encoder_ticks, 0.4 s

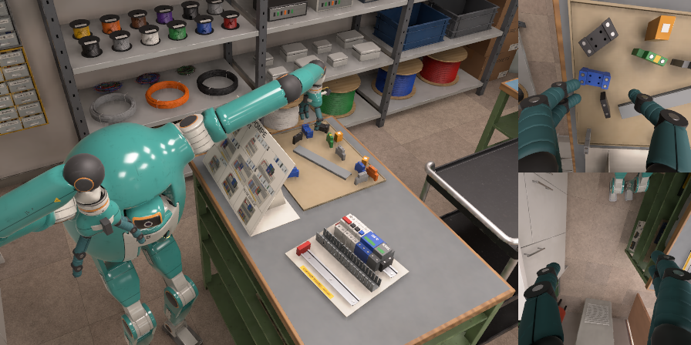R joints 140 78 -73 99 128 -116 -28, 377 -225 385, 0 0 -100, 0 100 0, 126, tips 0 -75 146, 12 74 147, -12 74 147. L joints 127 88 112 65 56 72 -131, 64 788 86, 1 0 -100, 97 -23 1, 69, tips 0 44 146, 12 -42 147, -12 -42 146. Torso joints 439. Base. Camera 1066 -432 1215, -54 51 -67, 67 74 2
3645,2932,1215,3170,3510,729,1730,126,0,-75,146,12,74,147,-12,74,147,3494,3046,3322,2790,2682,2867,556,69,0,44,146,12,-42,147,-12,-42,146,439,0,0,2048

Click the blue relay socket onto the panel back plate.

3645,2932,1215,3170,3510,729,1731,126,0,-75,146,12,74,147,-12,74,147,3494,3085,3346,2758,2651,2848,458,69,0,44,146,12,-43,147,-12,-43,146,439,0,0,2048
